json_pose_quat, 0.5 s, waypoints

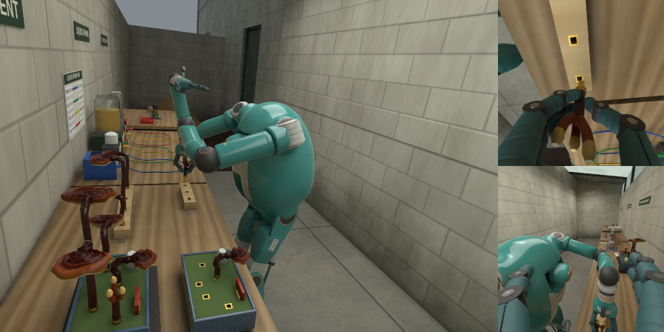R 302 -248 489, -18 98 -7, 98 18 2, 126, tips 0 -75 146, 12 74 147, -12 74 147. L 349 -129 122, -7 -27 -96, 97 -26 0, 4, tips 0 12 145, 12 -9 147, -12 -10 147. Base. Camera 634 1211 616, -40 -86 -31, -92 39 10
{"right": {"position": [0.302, -0.248, 0.489], "rotation": [0.519, -0.465, -0.566, -0.440], "gripper": 0.126, "thumb": [0.000, -0.075, 0.146], "index": [0.012, 0.074, 0.147], "middle": [-0.012, 0.074, 0.147]}, "left": {"position": [0.349, -0.129, 0.122], "rotation": [0.087, 0.785, 0.603, -0.110], "gripper": 0.004, "thumb": [0.000, 0.012, 0.145], "index": [0.012, -0.009, 0.147], "middle": [-0.012, -0.010, 0.147]}, "base": [0.000, 0.000, 0.000]}

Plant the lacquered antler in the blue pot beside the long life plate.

{"left": {"position": [0.391, 0.056, 0.172], "rotation": [0.062, 0.878, 0.459, -0.117], "gripper": 0.000, "thumb": [0.000, 0.001, 0.140], "index": [0.012, 0.000, 0.142], "middle": [-0.012, 0.001, 0.142]}}
